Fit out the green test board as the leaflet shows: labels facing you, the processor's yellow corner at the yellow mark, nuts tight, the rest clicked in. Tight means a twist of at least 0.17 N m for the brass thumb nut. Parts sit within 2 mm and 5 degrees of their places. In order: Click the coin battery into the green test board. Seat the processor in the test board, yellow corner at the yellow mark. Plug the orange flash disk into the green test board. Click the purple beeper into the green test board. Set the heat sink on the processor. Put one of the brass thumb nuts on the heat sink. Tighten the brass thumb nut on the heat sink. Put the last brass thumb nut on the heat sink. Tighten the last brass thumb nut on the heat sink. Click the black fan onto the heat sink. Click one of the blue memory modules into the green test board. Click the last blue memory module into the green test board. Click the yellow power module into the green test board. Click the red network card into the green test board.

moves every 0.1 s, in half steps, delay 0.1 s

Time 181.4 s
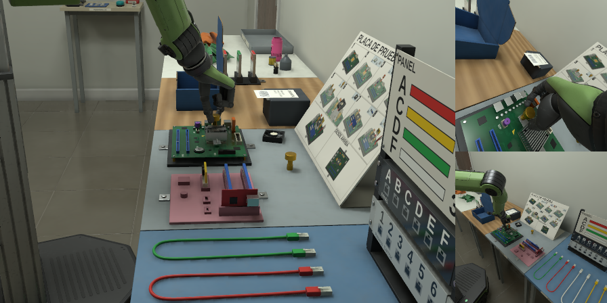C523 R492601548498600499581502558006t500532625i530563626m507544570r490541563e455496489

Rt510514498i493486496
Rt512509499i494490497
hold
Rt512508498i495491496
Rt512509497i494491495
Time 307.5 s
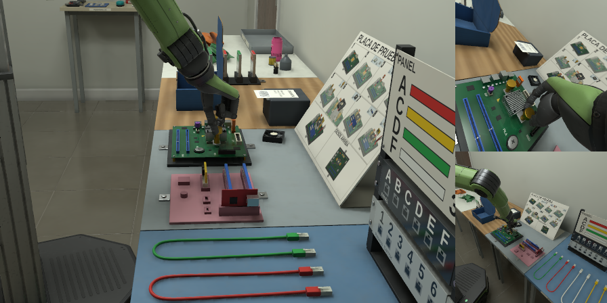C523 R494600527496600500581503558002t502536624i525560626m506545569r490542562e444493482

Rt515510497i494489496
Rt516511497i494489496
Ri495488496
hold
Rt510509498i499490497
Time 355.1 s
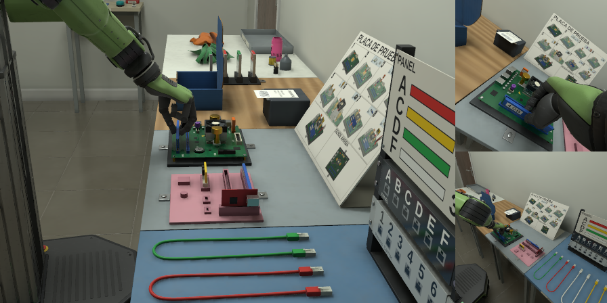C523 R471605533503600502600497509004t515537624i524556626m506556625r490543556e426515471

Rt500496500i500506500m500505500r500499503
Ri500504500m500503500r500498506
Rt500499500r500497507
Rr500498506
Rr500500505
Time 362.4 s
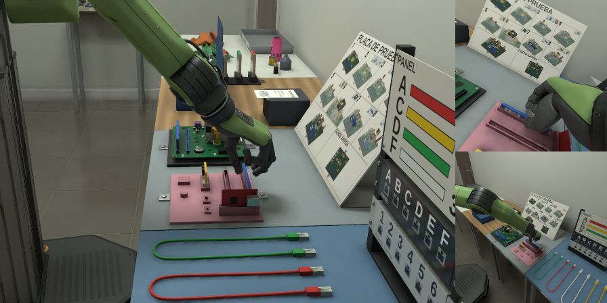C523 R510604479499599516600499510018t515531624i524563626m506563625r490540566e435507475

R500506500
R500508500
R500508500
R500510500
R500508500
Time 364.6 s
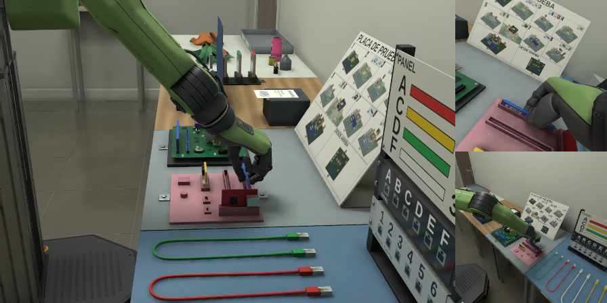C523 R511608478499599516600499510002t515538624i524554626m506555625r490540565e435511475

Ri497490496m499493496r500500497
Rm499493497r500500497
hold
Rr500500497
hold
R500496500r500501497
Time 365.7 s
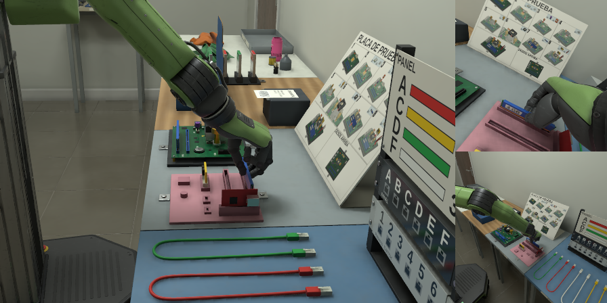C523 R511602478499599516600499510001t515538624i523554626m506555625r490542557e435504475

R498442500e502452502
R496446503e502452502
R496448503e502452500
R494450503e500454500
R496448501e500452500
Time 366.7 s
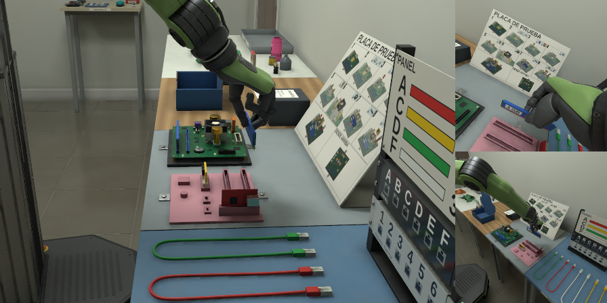C523 R510578479499599516600499510001t515538624i523554626m506555625r490542556e435481475

hold
hold
R500498500
R499500504
R493508521
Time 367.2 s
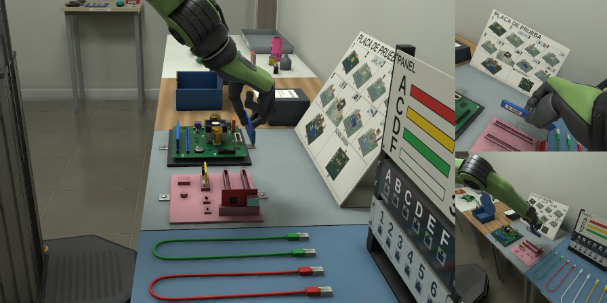C523 R511579478499599516600499510001t515538624i523554626m506555625r490542556e435482475

R484520545
R473530570500500502500
R465532585
R458528592
R452522593
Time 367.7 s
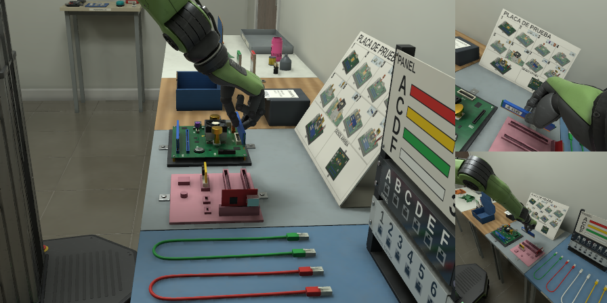C523 R505585493498599516600500510001t515538624i523554626m506555625r490542556e434483475

R448514592500502502500
R445508590
R443502588
R439496587
R434488583502500502500
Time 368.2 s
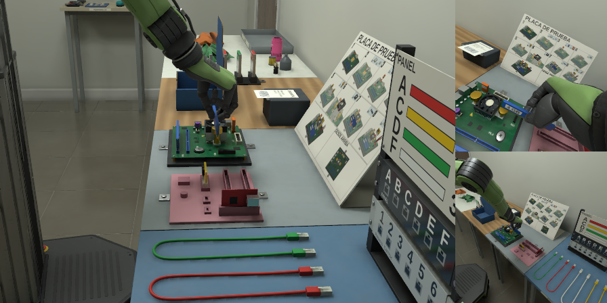C523 R491588517498599516600501508001t515538624i523554626m506555625r490542556e433484474

R434482577
R444480564
R458482546500500502500
R477490525
hold
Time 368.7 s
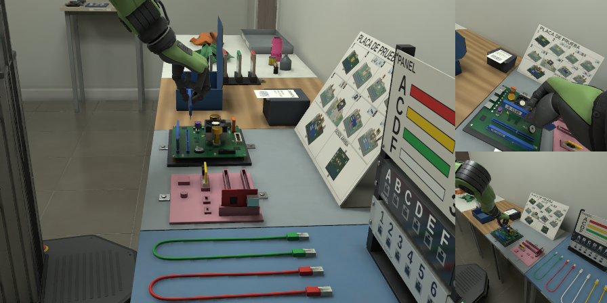C523 R477583533497599517600502508001t515538624i523554626m506555625r490542556e431485473

hold
hold
Rt501515495i499491497r500501500
hold
hold
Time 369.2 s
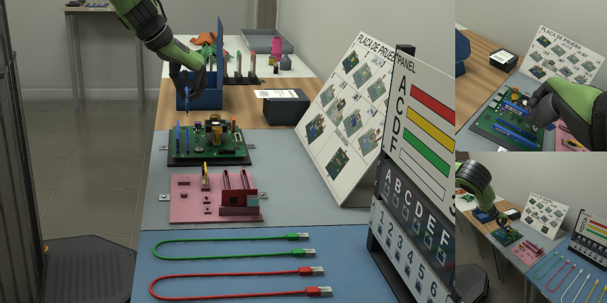C523 R477583533496599517600502508001t514538624i524554626m506555625r490543556e432485473

hold
hold
hold
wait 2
R500508502e498512500
R500524502e498528500
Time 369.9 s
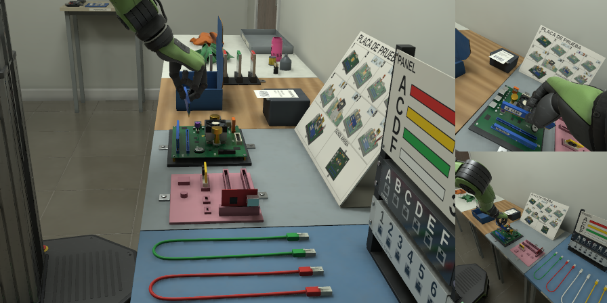C523 R477584533497599517600502508001t514538624i525553626m506555625r490543556e432485473

R500542502e498542498
R500554500t503515494m500492496e496550499
R500560500e494554497
R500556502e496550499
R501550506e500546500
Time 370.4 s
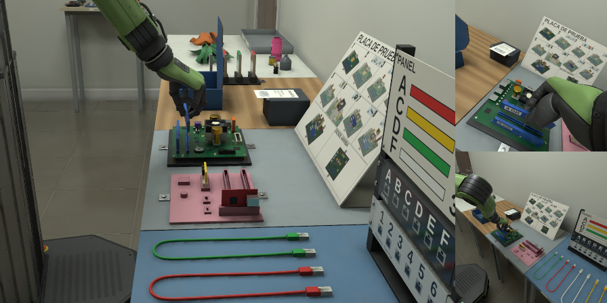C523 R476596532496598518600502509001t515538624i525553626m507555625r490543556e430498473

R501540506e506542503
R503526506e506528503
hold
hold
hold
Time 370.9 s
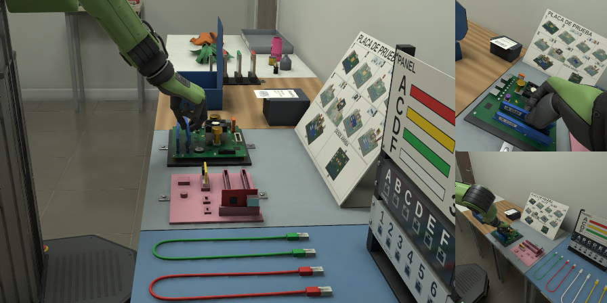C523 R477602533497599517600502508001t515538624i525553626m507555625r490543556e432504473

hold
hold
hold
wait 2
R498496498499506494500
R497492496501512490500
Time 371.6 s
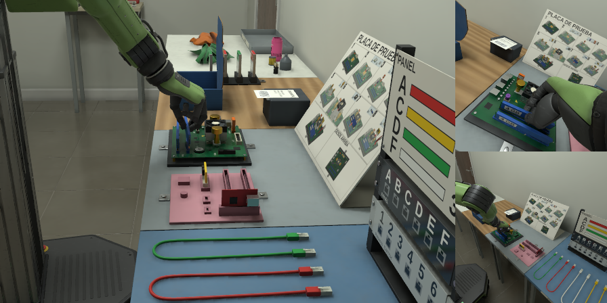C523 R477602533497599517600502508001t515538624i525553626m507555625r490543556e430505472

R496492499501510492500
hold
hold
hold
hold
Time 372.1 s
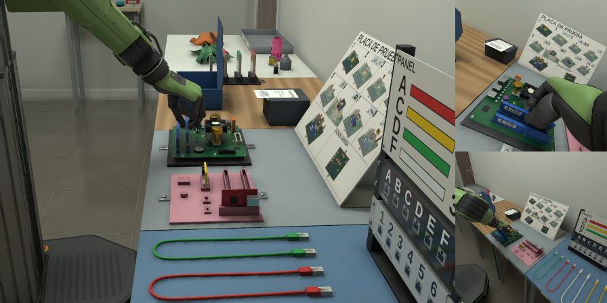C523 R476601533502599517600497503001t515538624i525553626m507555625r490543556e425509471

hold
hold
hold
Rt504515495
R500500500
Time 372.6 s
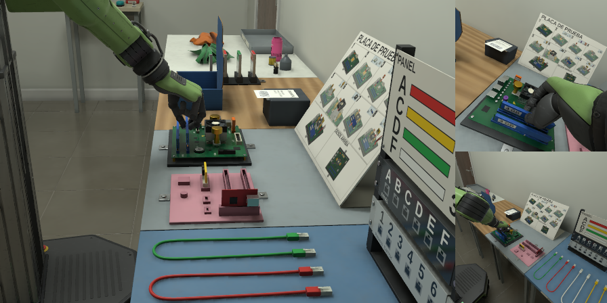C523 R476601533502599517600497503001t515538624i525553626m507555625r490543556e425509471

hold
hold
R500504500
R500512500e498514500
R500518500e498520500
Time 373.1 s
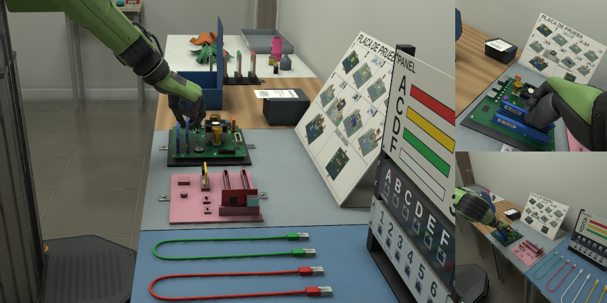C523 R476601533502599517600497503001t516538624i525553626m507555625r490543556e424511471

R500516500e500518500
Re502508500
hold
hold
Rt503520492i497489495m499490494
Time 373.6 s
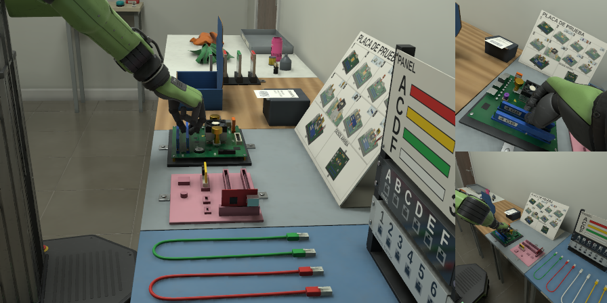C523 R476604533502599517600497503001t516538624i525553626m507555625r490543556e424513471

Rt505533483i495482492m498483490r500500501
Rt507543474i493477488m498478486
Rt508543473m497478486
R500500500i497475487r500500499
Ri495476487m498478485
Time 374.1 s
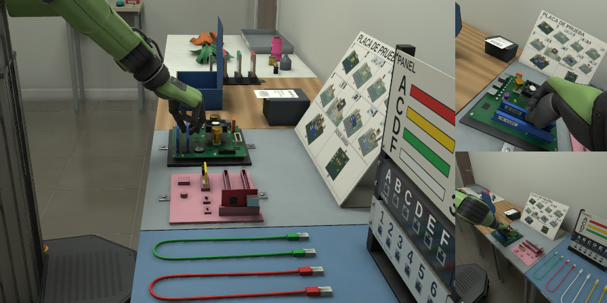C523 R476604533502599517600497503000t515539624i524553626m507554625r490543557e424513471

hold
R500506502e500508500
R500514500e500516500
R500516500e502516500
Rt507542473m498479488e498514500
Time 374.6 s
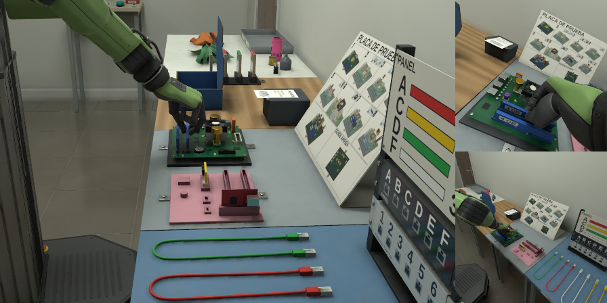C523 R477605533503598517600496502000t515539623i523553626m507554624r490543556e425514471

hold
R497514496
hold
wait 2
R497516496
hold
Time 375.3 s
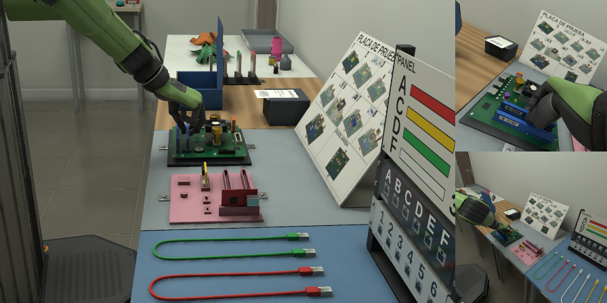C523 R477605533503599517600496502000t514539623i523552625m506554624r490543556e426514471

R497516496
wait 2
R497514496
R497508496
R497502496
R497498496
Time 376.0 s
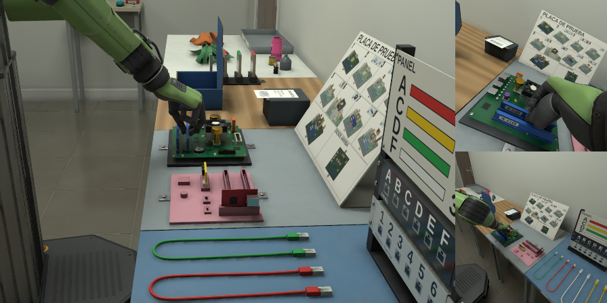C523 R477605533503599517600497503000t514539623i523552625m506554624r490543556e426513471

R498498498
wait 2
Rt504530485i496484492m499486492
Rt501507498i499496499m500496499
Rt500499500i499501500m500501500
Rt499498500i498502500m500502500
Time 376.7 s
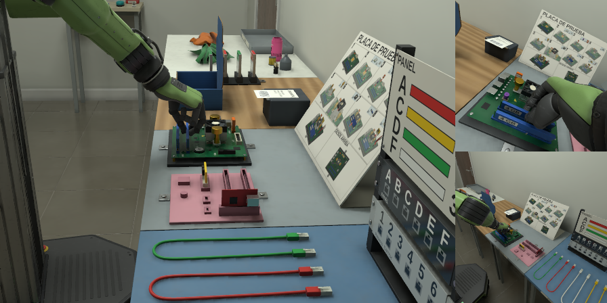C523 R477604533503599517600497503001t515538624i525553626m506555625r490543556e424513471

Rt500497499i500503499m500503499
Rt500496499i500506499m500504499r500500501
Rt500495501m500504500r500498505
Rt500494501r500497506
Rt499493502i500501500r500498507
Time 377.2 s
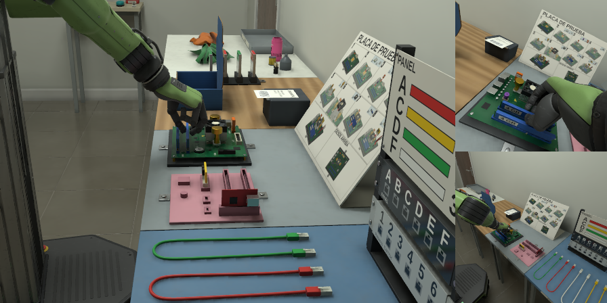C523 R477604533502599517600497503008t515537623i524560625m506560625r490542559e425513471

Rt499492502r500499505
Rr500500504
Rt499491502
Rt499491502
R498500500t499490503
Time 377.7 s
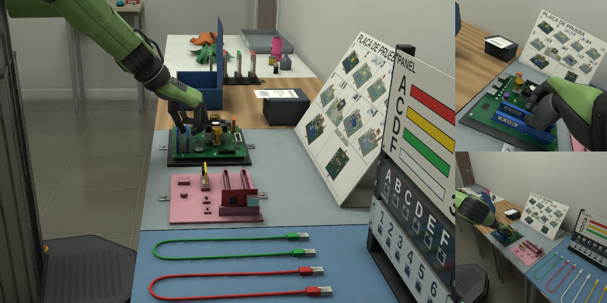C523 R477604533502599517600497503010t515536623i524560625m506561625r490540566e425513471

R498490500t499489503e496494499
R496472501e496478499
R496454501t499490502e498460500
R496444501e504448501
R498440498t500503499e508444503
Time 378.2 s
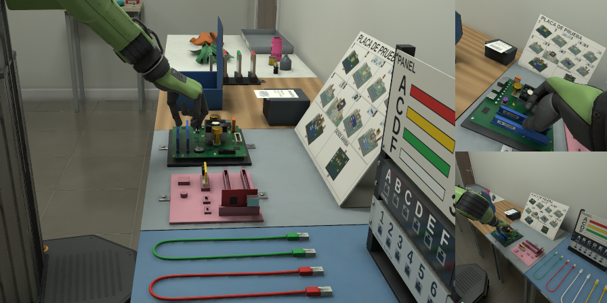C523 R476596533503599517600497502020t514525626i524560625m506561625r490540566e425505471

R500444498t501507498e506448501
R499450496t501508498e498454500
R499462496e485466496
R497480496
Rt500501500
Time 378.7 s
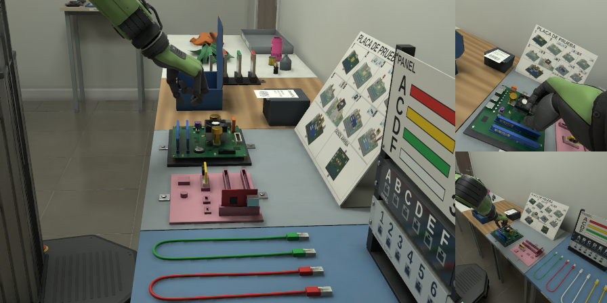C523 R476586533503599517600497503013t515533624i524560625m506561625r490540566e424494471

hold
hold
hold
R510512483t500496500i500504500m500504500
R521526463500498502500
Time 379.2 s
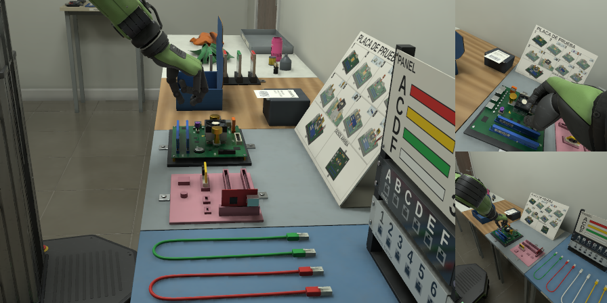C523 R477587532502599517600497503013t515533624i524561625m506561625r490540566e424495471

R532538439501496504500
R536542425499496504500
R535542415499496504500
R531536411501496504500
R526528408501496504500
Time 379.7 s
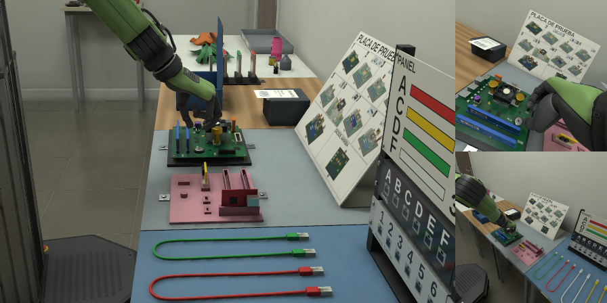C523 R485597513498599517600501506020t515529624i524564625m506565625r490540566e424495471

R521524402499496504500
R517516401499496504500
R513510403499496504500
R507504418501496504500
R504500437
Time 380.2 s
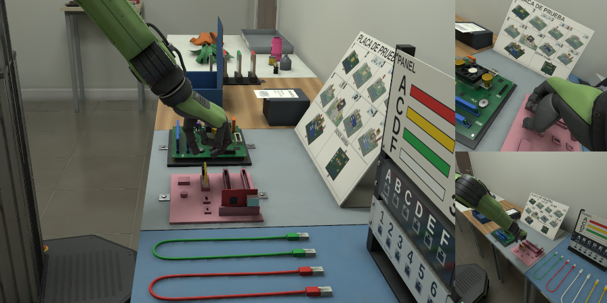C523 R489601488494598517599505510020t515529624i524564625m506565625r490540566e424495471

R501498466
R500498488498500500500
hold
R500500502
hold
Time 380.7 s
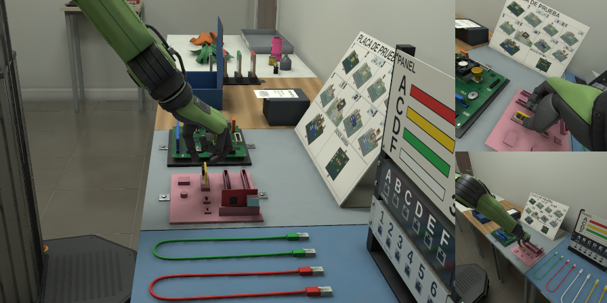C523 R489600484493598516599505510020t515529624i524564625m506565625r490540566e424495471

hold
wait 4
R500504500
R500506500
R500506500
R500506502
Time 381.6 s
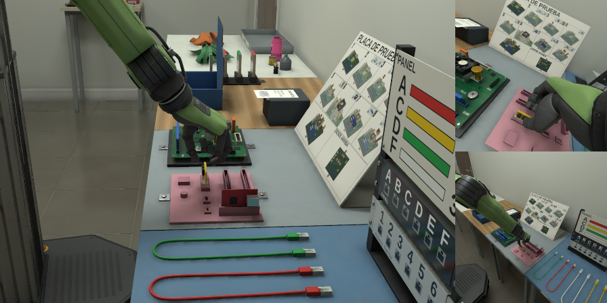C523 R489601484493598516599505510020t515529624i524564625m506565625r490540566e424495471

R500508502
R500508500
R500508500
R500510500
R500510500
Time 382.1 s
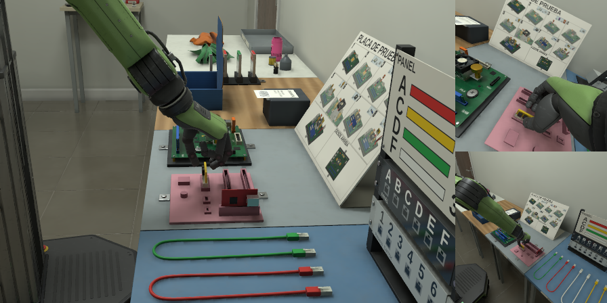C523 R489604484493598516599505510020t515529624i524564625m506565625r490540566e424498471

R500510500
R500510500
R500510502
R500508502
R500506500
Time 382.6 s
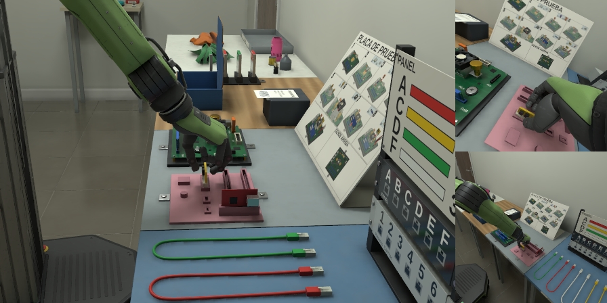C523 R489606484493598516599505510020t515529624i524564625m506565625r490540566e424500471

R500506500
hold
R500504500
hold
hold
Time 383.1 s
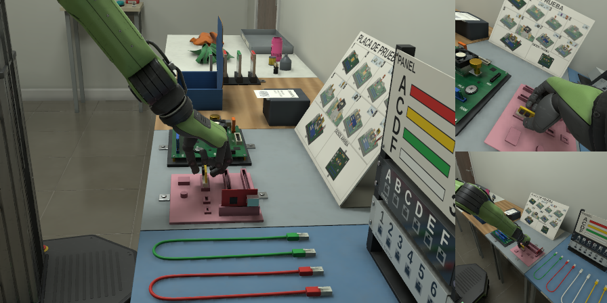C523 R489607484493598516599505510020t515529624i524564625m506565625r490540566e424502471

hold
Rt500505500i500496500m500495500
hold
Rm500495500
Rt500504500i500496500m500495500
Rt500504500i500496500m500495500
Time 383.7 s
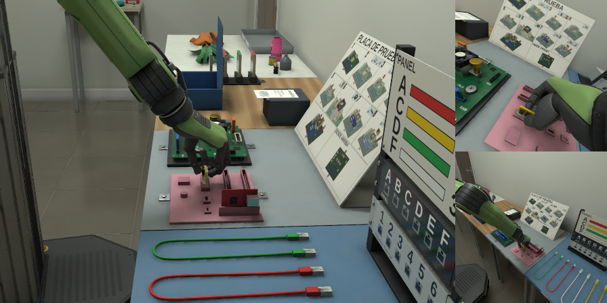C523 R489607484493598516599505510010t515534624i524560625m506559625r490540566e424502471

Rt500504500i500496500m500495500
Rt500499500i500496500m500500499
Rt500501499i500499500m500499499
Rt500508497i499498499m500496498
Rt501516495i499496498m499493497r500500497
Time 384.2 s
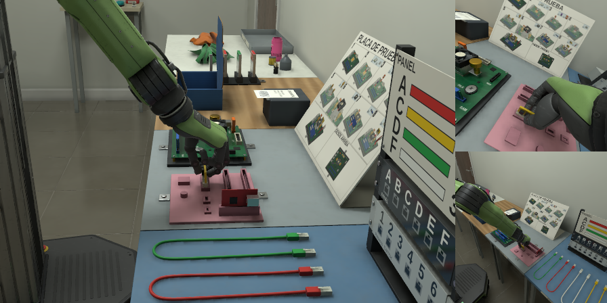C523 R489607484493598516599505510007t515535624i524557625m506557625r490540566e424502471

Rt502519493i498493497m499491496
Rt502517494r500500497
Rr500500497
hold
Rm500491496r500500497
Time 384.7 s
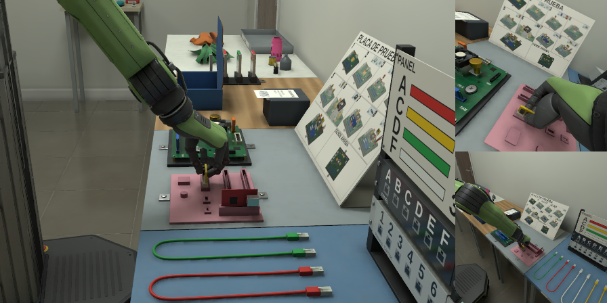C523 R489607484493598516599505510004t515537624i523557625m506556625r490540561e424502471

R500498502
R500488502r500501497e502488500
R498476502e502476500
R498468500e500468500
R498474500m499491496r500501498e500474500
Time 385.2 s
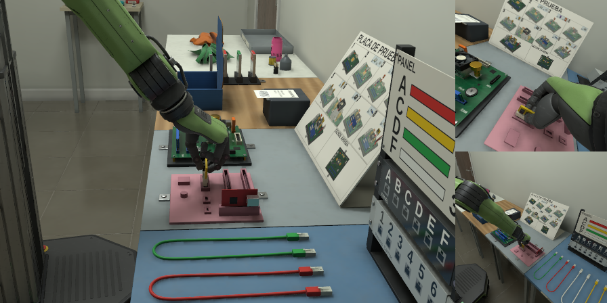C523 R489604484493598516599505510004t515537624i523557625m507556625r490541558e424498471

hold
hold
hold
hold
hold
R515488518
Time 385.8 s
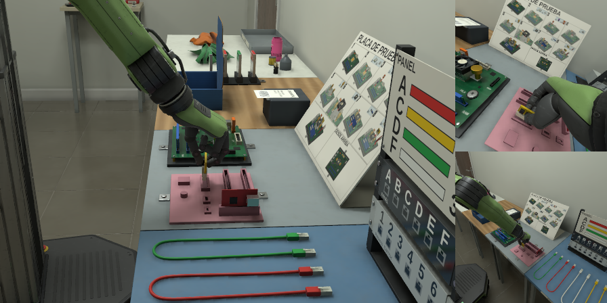C523 R489602484493598516599505510004t515537624i523557625m507556625r490542556e424496471

R529476536500498500500
R542464559500498498500
R546458571502498498500
R545454579502498498500t501516495r500501500
R541454581500498498500
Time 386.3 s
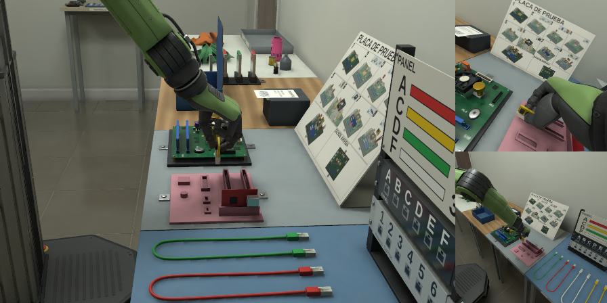C523 R498594496494598517599504512004t515537624i523557625m507556625r490542556e434488475

R535454584499498496500
R532452587501496496500
R524452590
R516452591500498498500
R508452592500498498500
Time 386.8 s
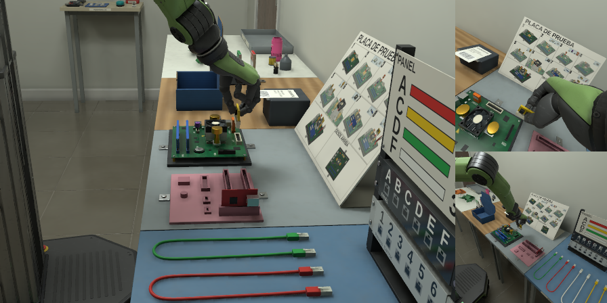C523 R506583518496598517599502514004t515537624i523557625m507556625r490543556e447476484

R502454589499498496500
R498462573
R493472555
R496484529
R497494510
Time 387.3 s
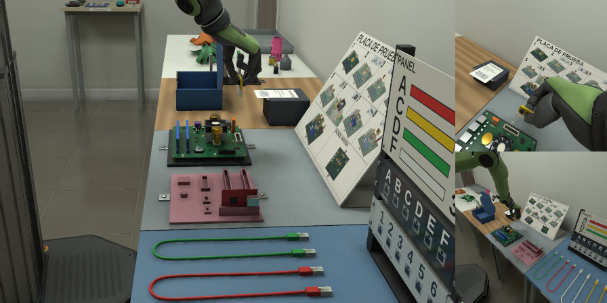C523 R506573537497599516599500515004t515537624i523557625m507556625r490543556e455465494

R500498500502498500500
Rt500515494m499490495
R500500500
hold
hold
